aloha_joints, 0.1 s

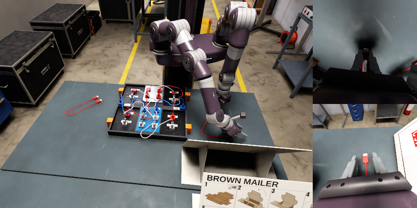R joints -20 70 37 34 -102 -46 -129, 528 149 36, 5 77 -64, 100 -6 1, 44. L joints -19 46 23 115 8 -4 -56, 338 98 37, 0 1 -100, 92 39 0, 17. Torso joints 777. Base. Camera 1072 -394 837, -71 13 -69, 17 98 0
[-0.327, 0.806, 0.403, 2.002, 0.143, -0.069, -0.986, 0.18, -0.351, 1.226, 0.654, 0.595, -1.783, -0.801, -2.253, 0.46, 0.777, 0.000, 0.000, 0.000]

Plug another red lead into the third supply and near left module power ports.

[-0.327, 0.806, 0.402, 2.002, 0.144, -0.069, -0.986, 0.00, -0.373, 1.181, 0.723, 0.606, -1.679, -0.736, -2.285, 0.46, 0.777, 0.000, 0.000, 0.000]
